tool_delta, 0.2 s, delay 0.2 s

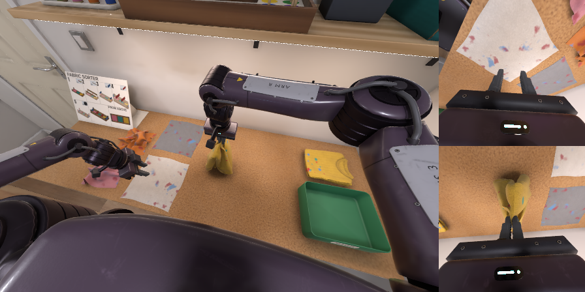R 11 475 371, 5 98 20, -97 0 25, 4. L -326 580 293, 23 95 21, -44 -9 89, 36. Base. Camera 711, 0 81 59, 100 0 0

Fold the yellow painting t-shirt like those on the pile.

R503478521500500500499 L500500500 B500500500
